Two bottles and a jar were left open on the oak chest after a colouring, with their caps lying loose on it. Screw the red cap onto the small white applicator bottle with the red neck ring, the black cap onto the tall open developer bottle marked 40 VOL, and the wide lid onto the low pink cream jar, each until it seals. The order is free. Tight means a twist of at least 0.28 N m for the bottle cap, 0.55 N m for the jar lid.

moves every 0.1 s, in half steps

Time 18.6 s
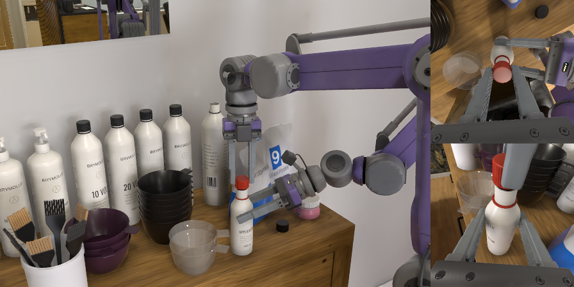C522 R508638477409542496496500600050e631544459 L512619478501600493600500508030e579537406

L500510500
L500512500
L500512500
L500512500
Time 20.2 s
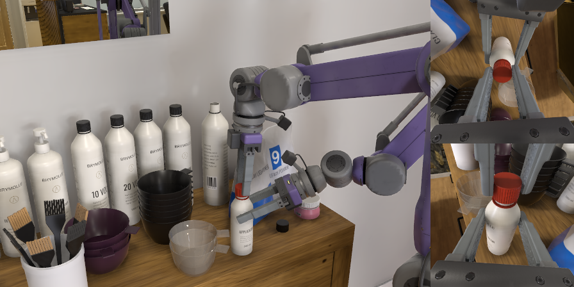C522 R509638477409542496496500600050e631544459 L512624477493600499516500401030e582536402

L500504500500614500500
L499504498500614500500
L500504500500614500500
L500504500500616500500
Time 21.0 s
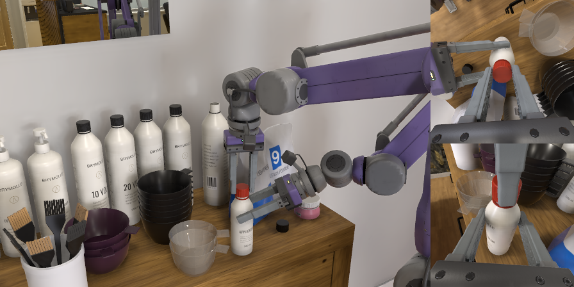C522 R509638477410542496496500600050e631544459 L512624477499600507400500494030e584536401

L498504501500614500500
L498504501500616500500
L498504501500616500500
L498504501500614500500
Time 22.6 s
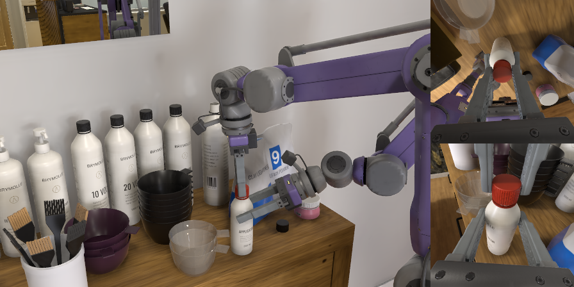C522 R508638478409542498498500600050e631543459 L511624477507600501495500600030e579537406

hold
R500500497500496500518 L500500500500504500517
hold
hold
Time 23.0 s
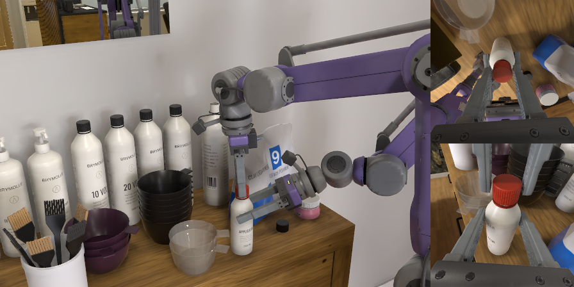C522 R509638477409542498497500600059e631543459 L511624477507600501496499600042e579537406

hold
hold
hold
hold
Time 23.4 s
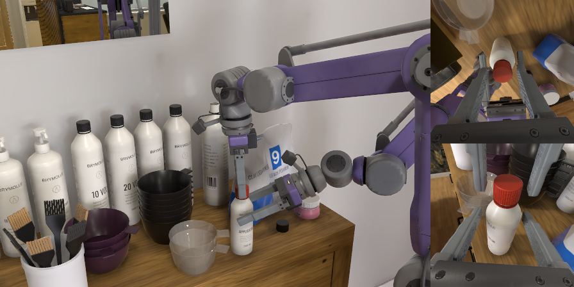C522 R509638477409542497496500600068e631544459 L511624477507600501497500600047e579537406

hold
hold
hold
R524496501500500500512
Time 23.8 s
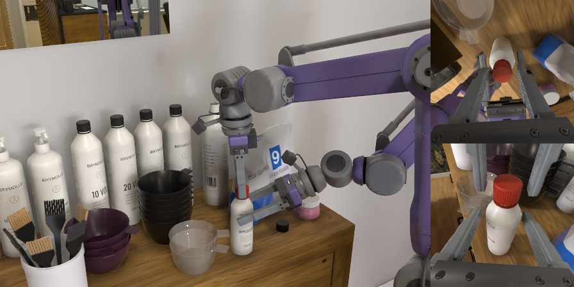C522 R509638477409542496496500600068e631544459 L511624477507600501497500600047e579537406

R552492502 L500498500
R581488502 L502486499498488501500
R599484503 L502470499498468504500
R605480506 L504456502498440507500
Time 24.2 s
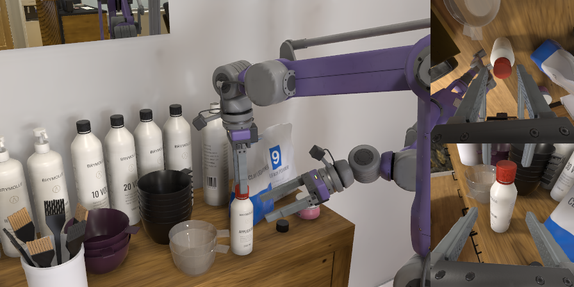C522 R527635478409542496496500600080e642539456 L511620477505600501481500598047e580537405

R597474512500498500500 L508452504498418507500
R570460533 L517462509497408505500
R541446554500498500500 L526478513497404505500
R518432570500498500500 L536500520498404504500
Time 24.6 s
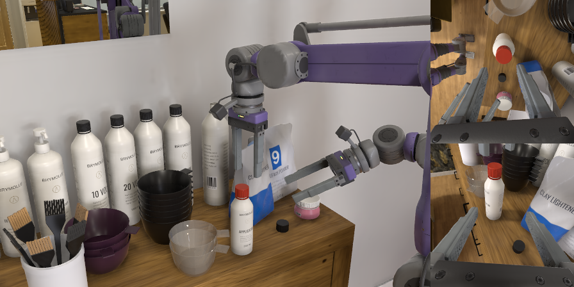C522 R540626487410542495494500600080e659536448 L516613480500600500423500564047e583536402

R510424579500498500500 L546518522498404501500
R506422582500498500500 L553532524500402500500
R503422584500496500500 L557538526500402500500
R495426586 L561542528500402500500
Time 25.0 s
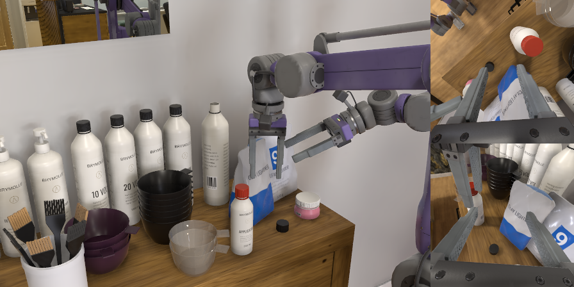C522 R541609504410543493492500600080e662536444 L527620485499600500400499499047e584536400

R483434588500498503500 L561542528502402499500
R463448588500496503500 L555544528502402499500
R444464591 L547548527499402498500
R427484584500498500500 L537552527499402498500
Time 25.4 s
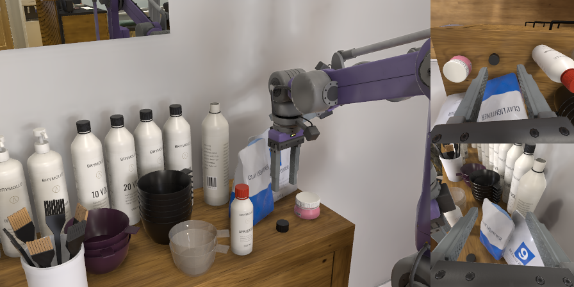C522 R532599523410542490489500599080e653537453 L538630491500600499426499433047e582536402

R413500574500498500500 L527556524502402499500
R410510564500498500500 L514562524502404499500
R414514556501498502500 L503566523500404500500
R431512545 L495568522500406500500
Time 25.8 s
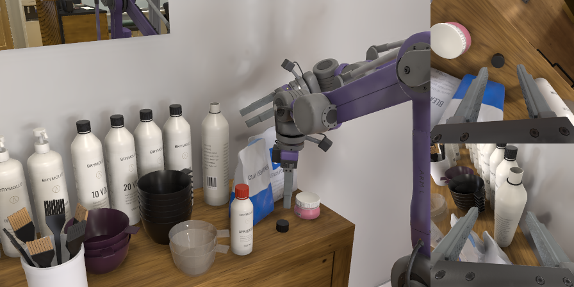C522 R514601536410542488487500599080e639544469 L541644496500600500487500401047e579537410

R451508531 L491566517500412500500
R476504514500500500500 L492552512502432499500
L495534509502452499500
L497518505500474500500
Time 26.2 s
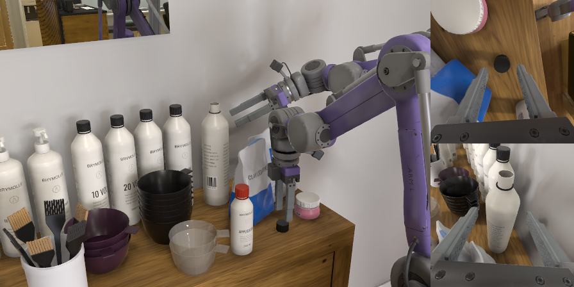C522 R509602539410542488487500599080e634547474 L539653499500600500532500405047e575540418

hold
hold
hold
R479510499 L500516500
R458518495 L500534500
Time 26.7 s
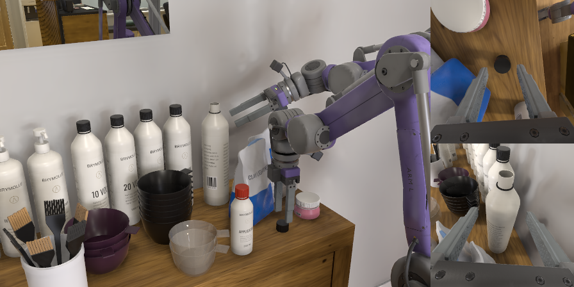C522 R507602539410542488487500599080e633548474 L539655499500600500533500406047e574540420

R445522495 L498542501
R447522494 L498536501
R452520495 L500520500
R461516493 L502506499
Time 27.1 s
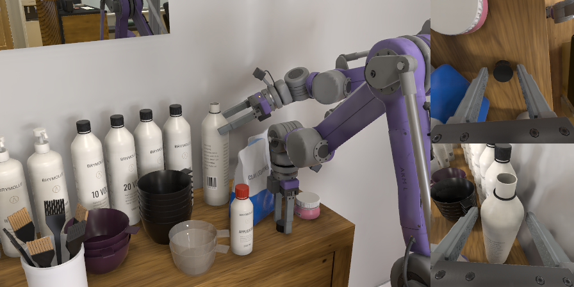C522 R496607538410542488487500599080e626552477 L539662499500600500533500406047e572542424

R476508496
hold
hold
R501500502500500500476 L500500500500500500471
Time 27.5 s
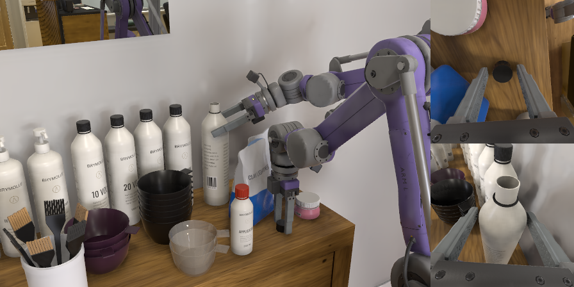C522 R493608537410542488487500599080e624554478 L539662499500600500533500406047e572542424

hold
hold
hold
hold
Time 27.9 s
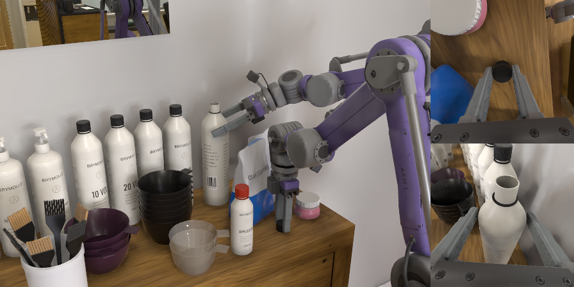C522 R493608537410542488487500599080e624554478 L539662499500600500533500406030e572542424

hold
hold
hold
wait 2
R506478498 L500476500
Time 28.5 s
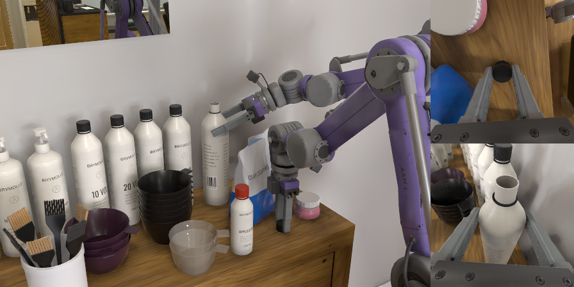C522 R493608537410542488487500599071e624554478 L539662499500600500533500406030e572542424

R510452497 L500450500
R512420496 L502428493500498500500
R515396493 L506418485500496500500
R511386491 L507422474500492500500
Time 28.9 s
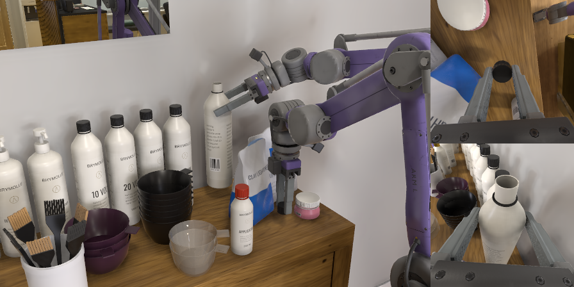C522 R496591537411543488487500599071e628550475 L540646497500600500535500406030e576539415

R507386492 L510434464500490500500
R503388490 L511446456501488502500
R507388489 L513450452500486500500
R516390482 L513452449500484500500
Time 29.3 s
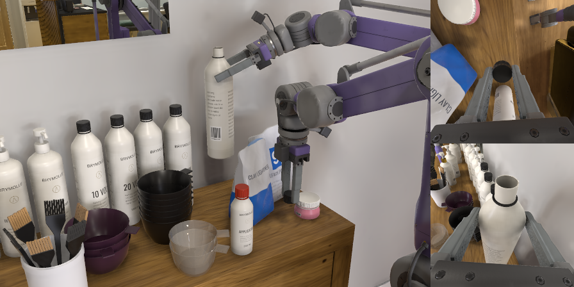C522 R497568535411543488487500599071e630548473 L542634488500600500544500410030e582536402

R527394473 L514452448500484500500
R537402463 L513452449500484500500
R546410455 L513450452500484500500
R560426447 L513448452500484500500
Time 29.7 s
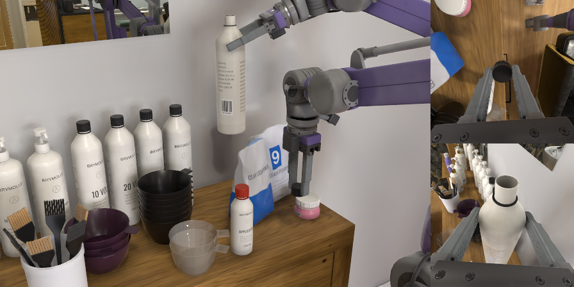C522 R505549527411543489487500599071e635545468 L544624478500600501554500416030e589536388

R569442439 L512446454498484501500
R576464432 L512444457498482501500
R579486426 L512444460500482500500
R578512428 L508442463500484500500
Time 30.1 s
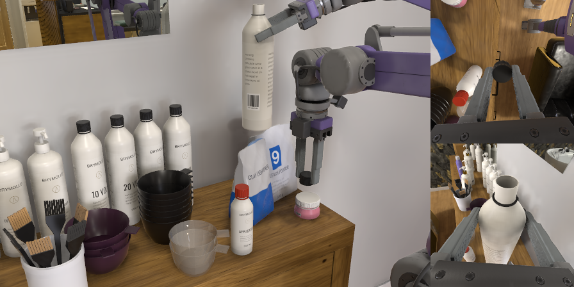C522 R521543512410543489487500599071e651538455 L547612469500600500564500424030e595538378

R573532434 L508440465500484500500
R562558446 L509438467500482500500
R550578457 L509438470500482500500
R538590467 L507436474499480498500
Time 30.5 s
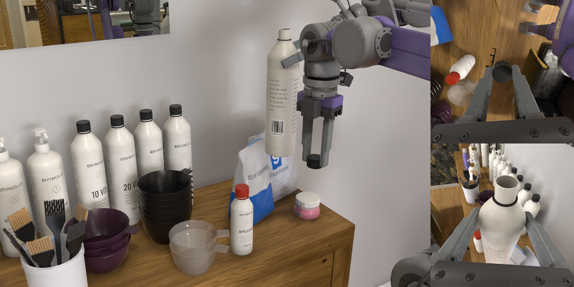C522 R534558501410542488487500599071e667536441 L549598462500600501574500433030e599540371

R530596473 L503434482499476498500
R522600483 L500436503500468500500
R515602490 L497442522498460501500
R507602497 L492458545498456501500
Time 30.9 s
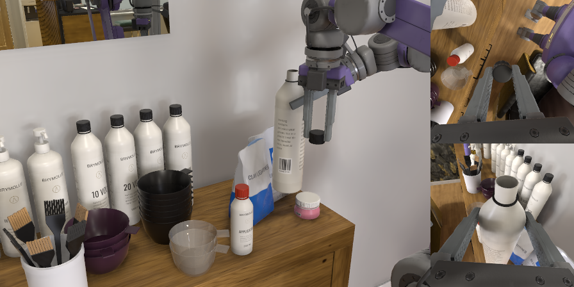C522 R538580498410542488487500599071e671536437 L548585464500600500589500454030e598539373

R503602500 L486474560500458500500
R501598502 L485488568502462499500
R503590500 L487494570500464500500
R504570499 L488496568501466502500
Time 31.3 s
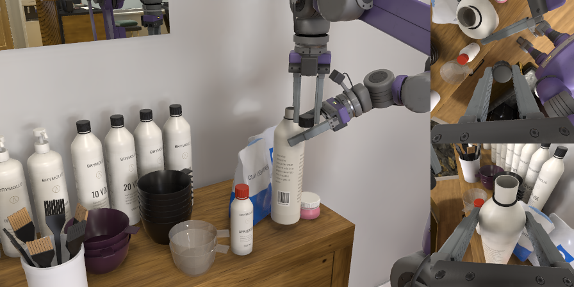C522 R537601498410542488487500599071e666536441 L545583478500600499598500480030e590536385

R504548499 L487496567501466502500
R502530499 L487498567502464499500
R502520499 L487498567500466500500
L487504561500470500500
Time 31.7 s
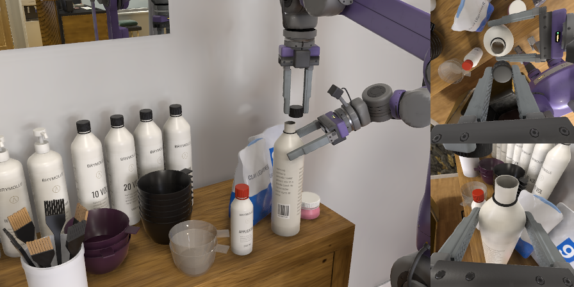C522 R537608498410542488487500599071e662536445 L542582492500600499600500506030e584536398

R503500500 L488514553501474502500
L493524533503482500500
L498530514
L500520503500498500500
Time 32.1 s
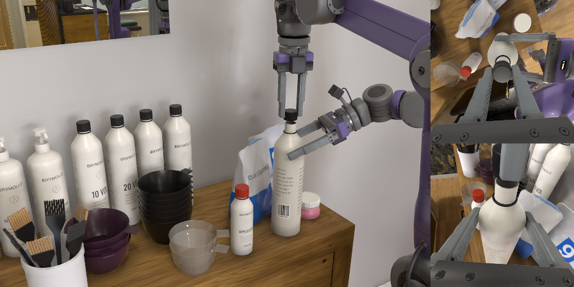C522 R538608498410542488487500599071e662536445 L541587498500600500599500516030e581536404

L500506500
hold
hold
L501502502
L503504500
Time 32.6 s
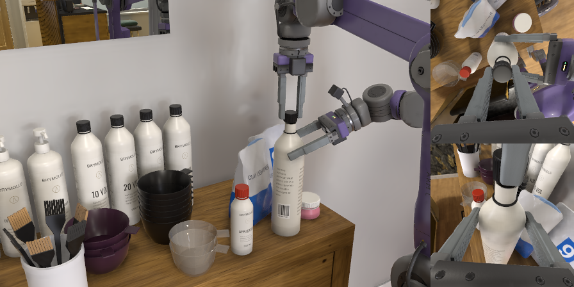C522 R538608498410542488487500599071e662536445 L541588499500600500599500517030e581536404

L503506500
L502508499
L500510500
L500510500
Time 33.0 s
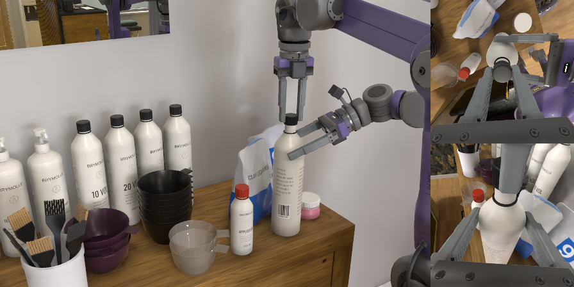C522 R538608498410542488487500599071e662536445 L541590498500600500599500516030e581536404

L500510500
L500510500
L500510500
L500512500
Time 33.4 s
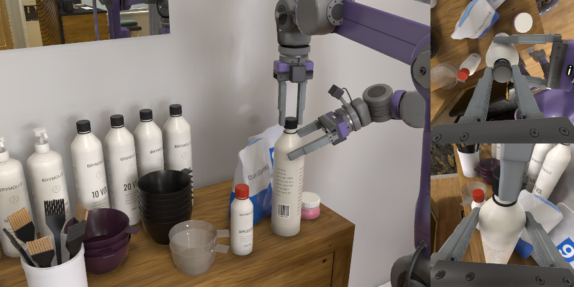C522 R538608498410542488487500599071e662536445 L541592498500600500599500516030e581536403

L500510500500512500500
L500504500500534500500
L500502500500564500500
L500502500500592500500
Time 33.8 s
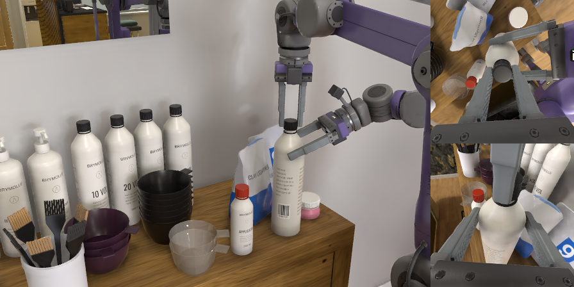C522 R538608498410542488487500599071e662536445 L541593498500600500599500483030e581536403

L500502500500608500500
L500502500500614500500
L500502500500614500500
L500502500500614500500
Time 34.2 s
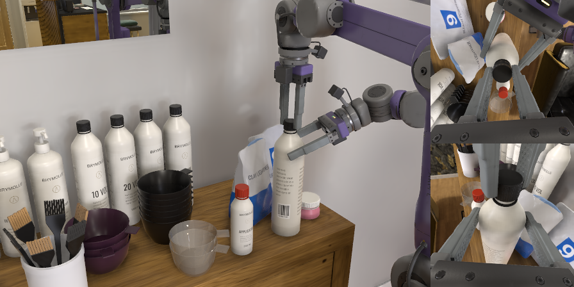C522 R538608498410542488487500599071e662536445 L541593498500600500555500417030e582536403

L500502500500616500500
L500502500500616500500
L500502500500614500500
L500502500500614500500
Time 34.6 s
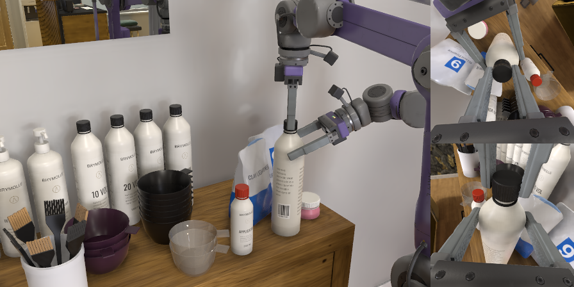C522 R538608498410542488487500599071e662536445 L541593498500600500475500403030e582536403

L500502500500616500500
L500502500500616500500
L500502500500614500500
L500502500500614500500
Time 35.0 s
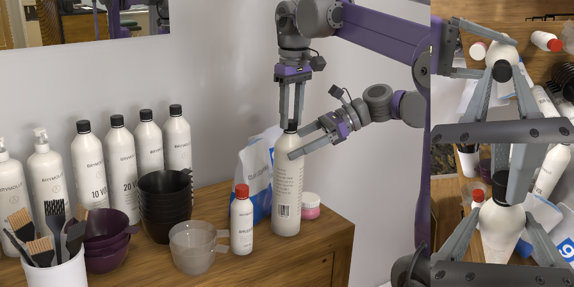C522 R538608498410542488487500599071e662536445 L541593498500600500412500453030e582536403

L500502500500616500500
L500502500500616500500
L501502502500614500500
L501502502500614500500
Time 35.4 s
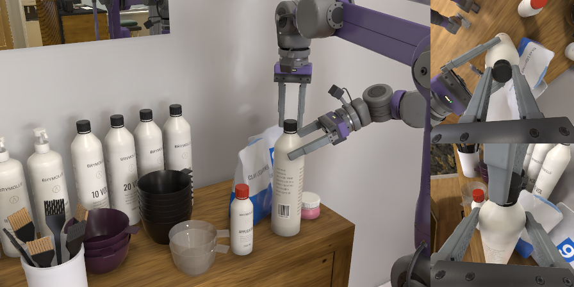C522 R538608498410542488487500599071e662536445 L541593498500600500406500534030e582536403

L500502500500616500500
L500502500500616500500
L500502500500606500500
L501502502500592500500
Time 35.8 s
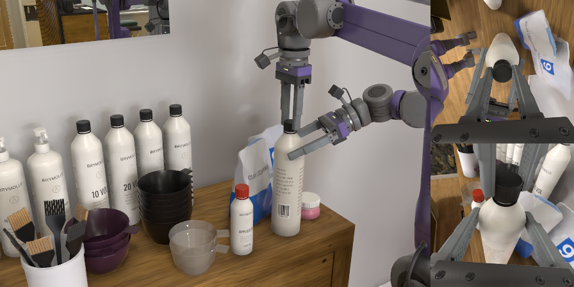C522 R538608498410542488487500599071e662536445 L541593498500600500458500591030e582536403

L501502502500572500500
L500502500500550500500
L500500500500532500500
L500500500500520500500
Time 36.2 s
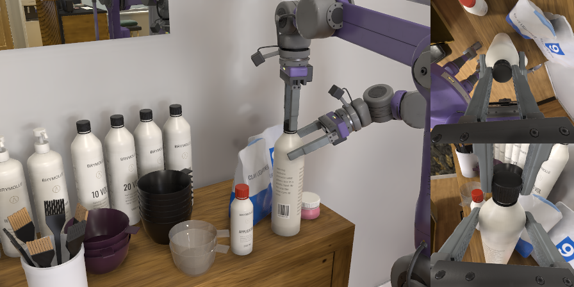C522 R538608498410542490489500599071e663536444 L541593498500600500487500599030e582536403

L500500500500514500500
hold
hold
R500496500500500500500
hold
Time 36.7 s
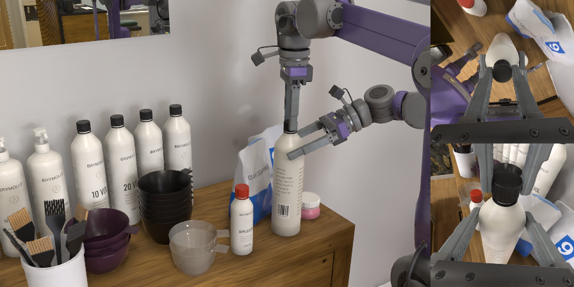C522 R538608498410542493492500600071e664536443 L541593499500600500489500599030e582536403

hold
L502500499500508500500
R503496500500500500500
R502496499
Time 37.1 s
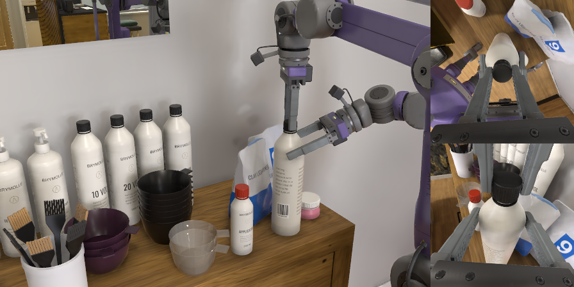C522 R538608499410543495494500600071e664536443 L541593499500600500491500600030e582536403

hold
hold
R502496499498496501510 L500502500498504501518
R499500498 L502502499498502501500
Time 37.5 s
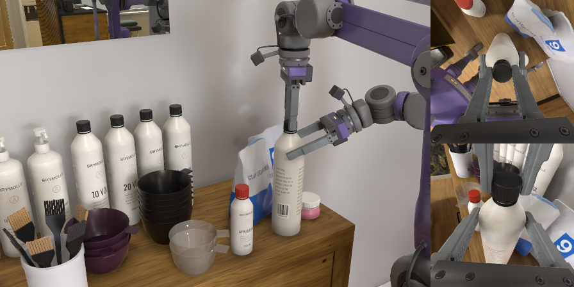C522 R538608499410542495494500600077e665536443 L541593499500600500492500600034e582536403

R499500498500496500500
R502502499
hold
hold
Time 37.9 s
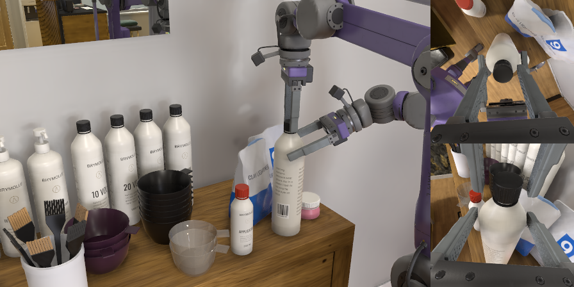C522 R538608498410543493493500600080e664536443 L541594498500600500493500600048e582536403

R503498500 L500496500
R516494500 L500480500
R534488501 L502464496
R557476503 L508462481
